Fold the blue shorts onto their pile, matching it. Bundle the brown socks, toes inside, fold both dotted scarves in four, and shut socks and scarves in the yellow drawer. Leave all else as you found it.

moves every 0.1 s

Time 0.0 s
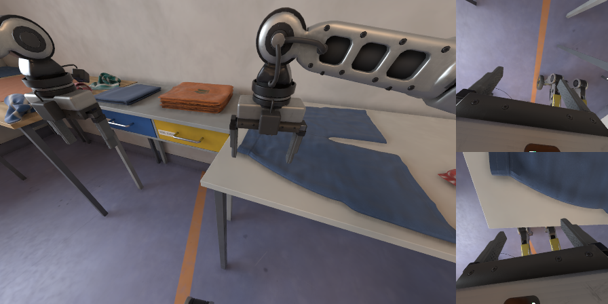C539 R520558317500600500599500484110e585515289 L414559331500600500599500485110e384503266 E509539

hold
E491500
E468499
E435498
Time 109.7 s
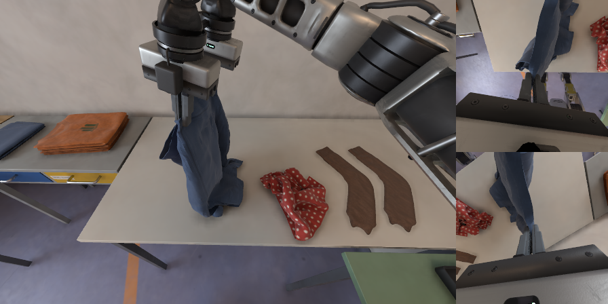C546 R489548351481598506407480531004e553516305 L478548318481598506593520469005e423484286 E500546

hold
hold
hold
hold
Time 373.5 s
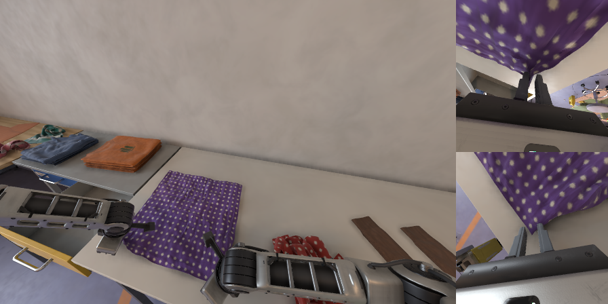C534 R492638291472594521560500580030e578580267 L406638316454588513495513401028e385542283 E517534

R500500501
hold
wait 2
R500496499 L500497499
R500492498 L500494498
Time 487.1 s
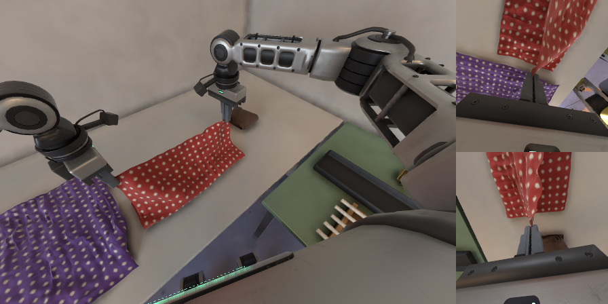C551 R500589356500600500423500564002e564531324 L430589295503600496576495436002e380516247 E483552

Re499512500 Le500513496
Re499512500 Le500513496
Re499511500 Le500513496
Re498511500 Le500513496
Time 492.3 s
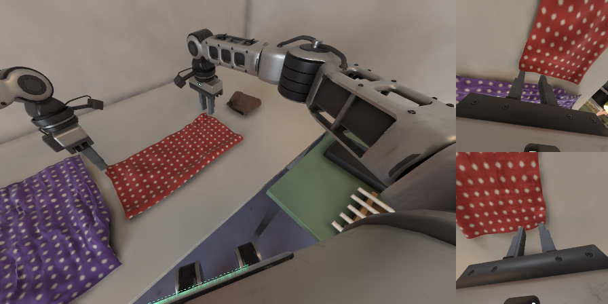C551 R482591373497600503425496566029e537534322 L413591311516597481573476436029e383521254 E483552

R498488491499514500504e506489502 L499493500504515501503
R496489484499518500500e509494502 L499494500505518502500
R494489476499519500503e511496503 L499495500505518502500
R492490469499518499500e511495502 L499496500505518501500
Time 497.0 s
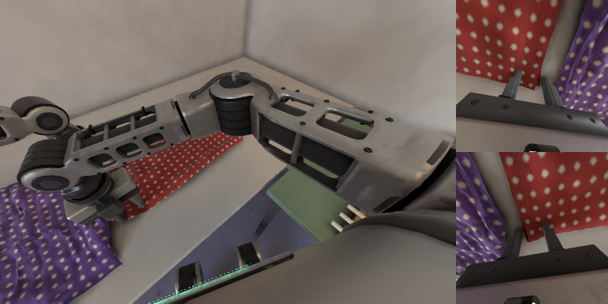C551 R440603283503600502576497565042e505538306 L414602312503600503424505435042e380526249 E483552

R501502501500500499483 L501502501500500500483
L502502502
R502502502500500500490 L501502501500500500490
L501502501
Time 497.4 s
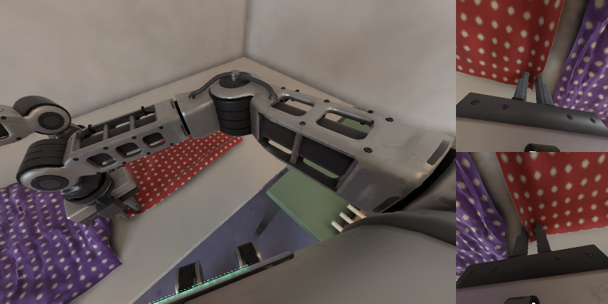C551 R440602283503600502576496565016e506538306 L415602312503600503424505435016e380526250 E483552

R502502501500500500492 L501502501499500500492
R502502502 L501502502
R503503502499500500500 L501503501
L501503501
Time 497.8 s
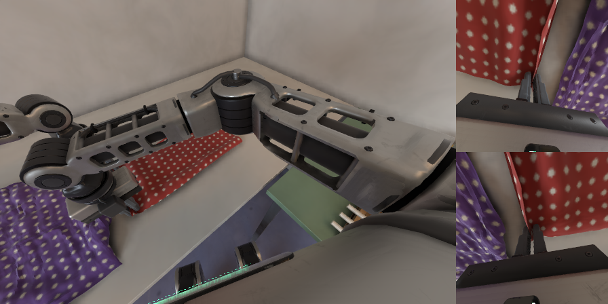C551 R440602284503600502576497565008e506538307 L415602313503600502424504435007e381526251 E483552

R502502501 L501503501500500501500
hold
hold
L500502500499501500495
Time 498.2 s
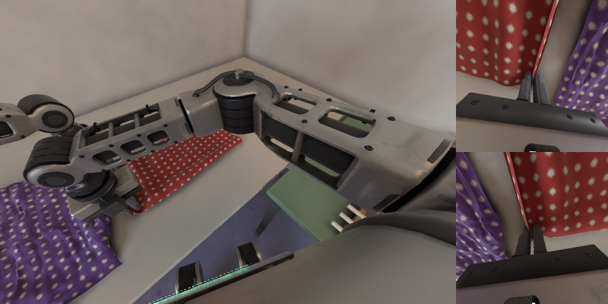C551 R441602284502600502576497565008e507538307 L415602313503600503424504435007e381525251 E483552

hold
L500502500500500500500
hold
hold
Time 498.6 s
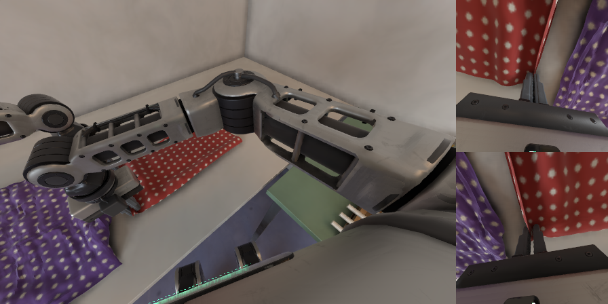C551 R441602284502600502576497565008e507538307 L415602313503600502424503435002e381525251 E483552

R502497501500500500500 L501497501
R504492502 L503492502500500501500
R505483503500500502500 L504483504500500502500e503488504
R505477505500500502495 L505477505500500502500
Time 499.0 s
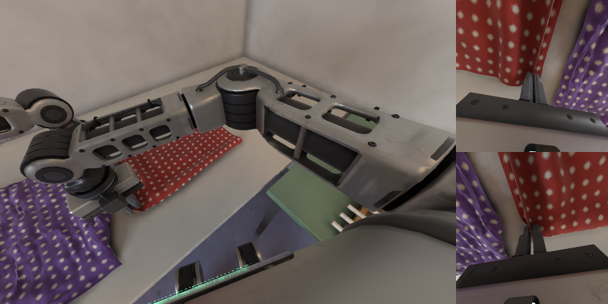C551 R442600284502600502576497565007e509536309 L416600313502600502424503435002e382523252 E483552

R505476505500500502500 L505475505500500502500
R505478504 L505478504500500502500
R504483503500500501500 L504484503
R503488503 L502489502500500501500
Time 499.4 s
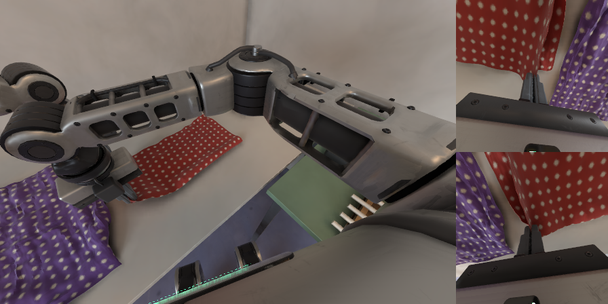C551 R444589287499600502576500565002e512532312 L418589315499600502424501435002e383519253 E483552

L501495501
hold
L500500500
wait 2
R499504499 L499504500
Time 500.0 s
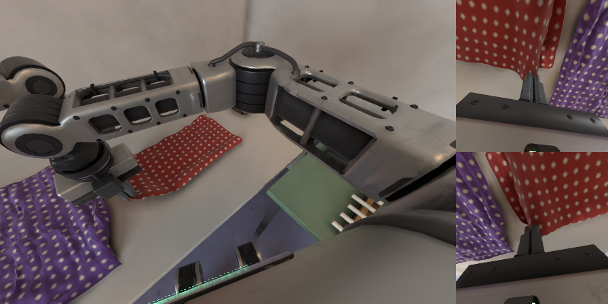C551 R445588287499600502576500565002e512531312 L419587316498600502424500435002e383518254 E483552

R498509498 L499508500500500499500
R497515498499500500500 L498514499
R497520497 L498518498500500498500
R497521497499500499500 L499519499500500498500
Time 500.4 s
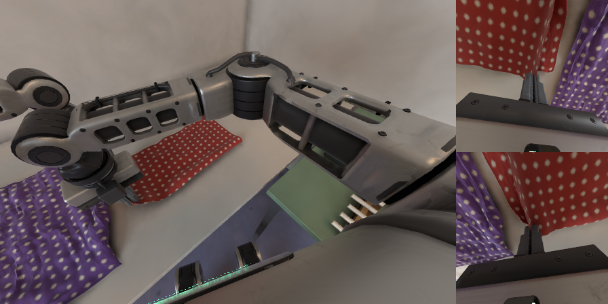C551 R444592286499600501576500565002e511535311 L418592315500600502424501435002e383521253 E483552

R497518497499500499500e496507496 L499517499500500498500
R498514498e497504497 L499513499
R499510499 L499509499
L500504500
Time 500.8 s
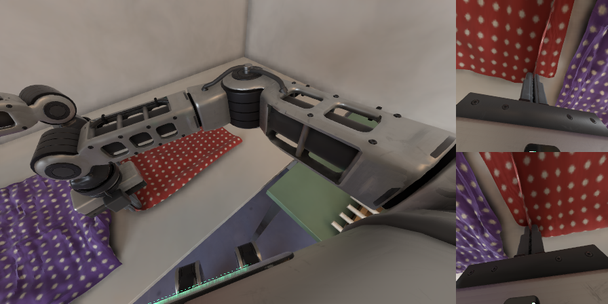C551 R443600285500600500576500565002e510538309 L418599315502600502424503435002e383524253 E483552

R500501500
R500500500
hold
L500501500499500499513
L499501499
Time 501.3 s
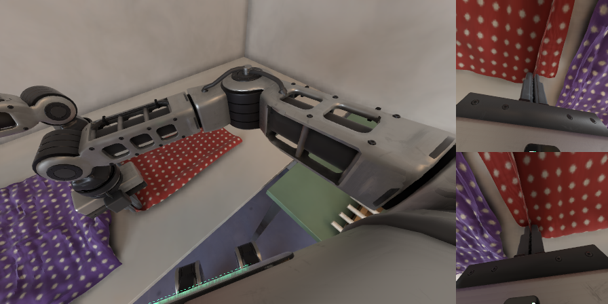C551 R442601285500600500576500565002e510538309 L418599315503600502424503435013e383524253 E483552

L498500499500500500529
L497499498
L497500497500500500512
L497500498500500500500
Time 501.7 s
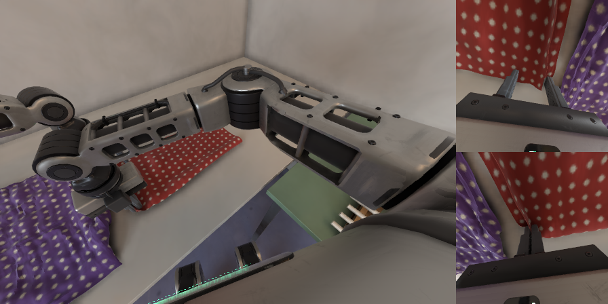C551 R442601285500600500576500565002e510538309 L417599314503600502424503435054e382524252 E483552

L498500498
hold
hold
hold
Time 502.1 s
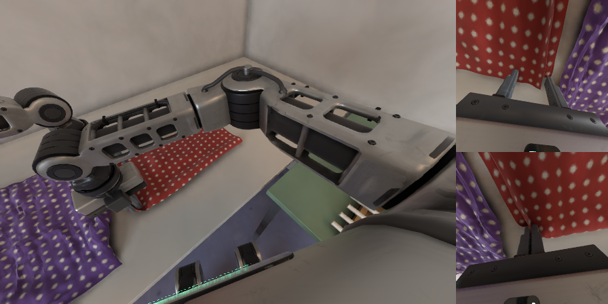C551 R442601285500600500576500565002e510538309 L416599313503600502424503435054e382524252 E483552

L503501498502500498500
L506502496504500495500
L505506497504500495500
L503508499503500496500
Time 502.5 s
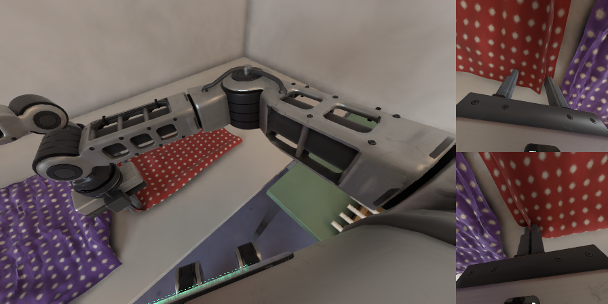C551 R443601285500600500576500565002e510538309 L418601312508599507424511436054e380525249 E483552

L501506500502500498500
hold
hold
L499503501
R500500500499500499500 L498503502
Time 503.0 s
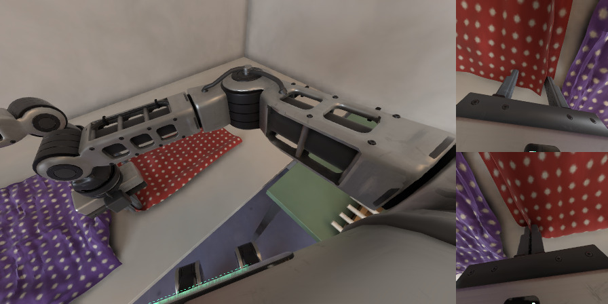C551 R442601285500600500576500565002e510538310 L418601313509599508424512436054e380526248 E483552

L496503504
R499501500500500500500 L495503506
L495503505499500501500
hold
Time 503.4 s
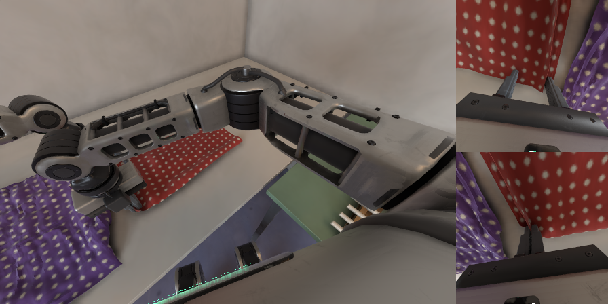C551 R442601285500600500576500565002e510538309 L416601315509599507424511436054e380526249 E483552

L498504501498500503500
L499504501497500504500e506495511
L499504501497500504500e506495511
L499504501498500503500e504498507
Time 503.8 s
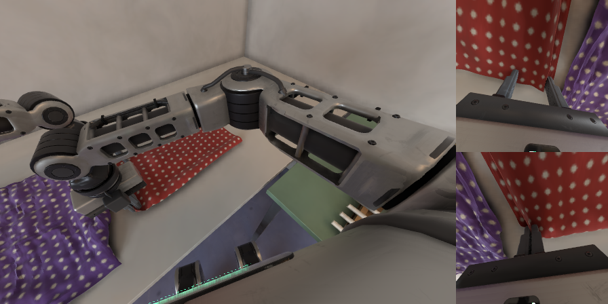C551 R442600285500600500576500565002e510538309 L416602315504600503424505435054e382524253 E483552

Le501501502
hold
hold
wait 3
L500503500500501500490
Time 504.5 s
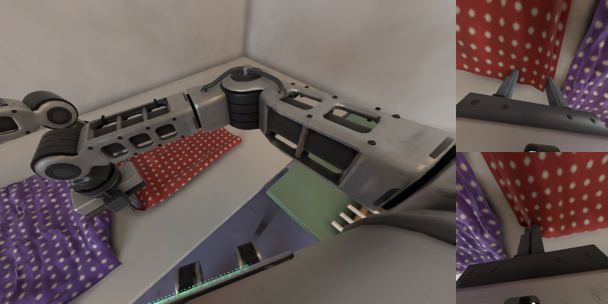C551 R442600285500600500576500565002e510538309 L416602315502600502424503435054e382524253 E483552

L500503500499501500490
L501503501499500500493
L501502501500500499490
L501502501501500499492
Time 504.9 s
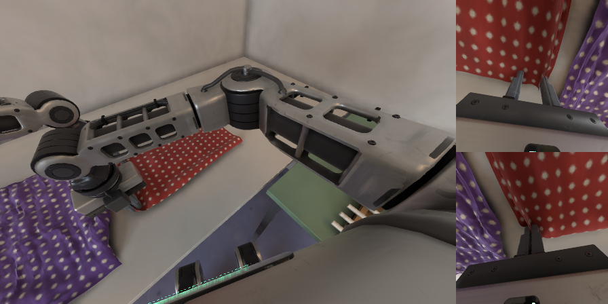C551 R442600285500600500576500565002e510538309 L416602315502600501424502435034e383524254 E483552

L501502501500500500490
hold
L501502501500500500490
R500500500 L501502501
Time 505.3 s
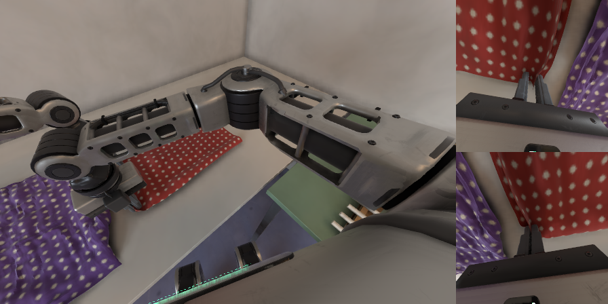C551 R442600285500600500576500565002e510538309 L417602315502600501424502435015e383524254 E483552

L501502501500500500493
L501502501
L501502500500500500495
hold
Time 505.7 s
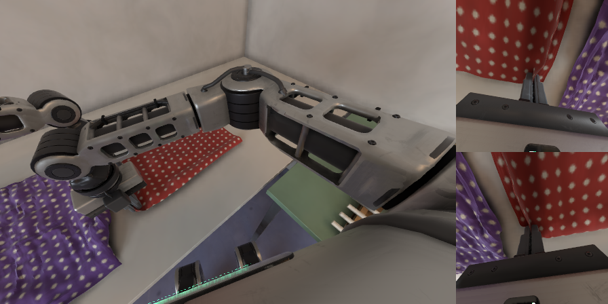C551 R442600285500600500576500565002e510538309 L417602316502600502424503435002e383524255 E483552

L501502500
L501502500499500500500
hold
L500502500
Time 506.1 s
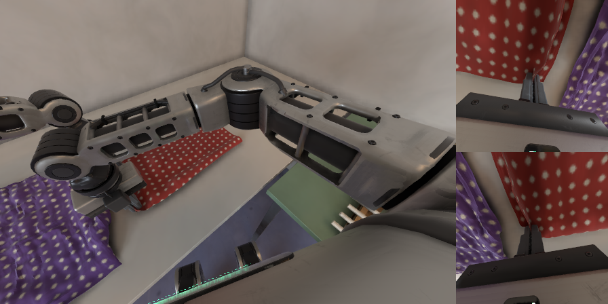C551 R442600285500600500576500565002e510538309 L417602316502600501424502435002e383524255 E483552

hold
L500501500
R501496501 L501497501
R502491502 L502491502500500501500
R503485503501500501500 L504483503
